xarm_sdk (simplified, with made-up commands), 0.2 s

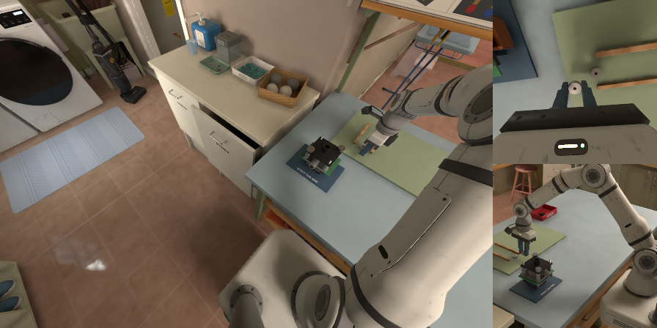R 603 144 57, -1 0 -100, 100 -6 -1, 24. Base. Camera -26 197 626, 38 37 -85, 69 -72 0
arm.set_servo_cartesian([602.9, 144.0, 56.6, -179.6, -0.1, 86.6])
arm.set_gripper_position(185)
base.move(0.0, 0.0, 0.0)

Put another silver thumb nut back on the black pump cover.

arm.set_servo_cartesian([586.0, 165.1, 96.4, -179.6, -0.1, 103.6])
arm.set_gripper_position(151)
base.move(0.1, 0.0, 0.0)
